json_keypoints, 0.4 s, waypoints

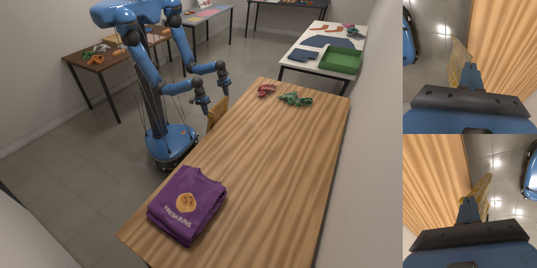R 594 -147 937, 28 0 -96, -96 1 -28, 2. L 597 135 937, 28 0 -96, 96 0 28, 3. Base. Camera 1228 -1079 1798, -43 59 -68, 83 56 -4
{"right": {"points": [560.5, -147.2, 1052.6, 604.1, -147.5, 940.2, 583.2, -147.3, 934.2]}, "left": {"points": [563.4, 135.1, 1052.4, 608.1, 134.6, 940.5, 586.5, 134.7, 934.1]}, "base": [0.0, 0.0, 0.000]}

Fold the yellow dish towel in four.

{"right": {"points": [561.7, -147.3, 1052.2, 604.2, -147.5, 939.5, 585.0, -147.3, 934.0]}, "left": {"points": [564.6, 135.1, 1051.8, 607.8, 134.7, 939.5, 588.6, 134.7, 933.8]}, "base": [22.0, 0.0, 0.000]}
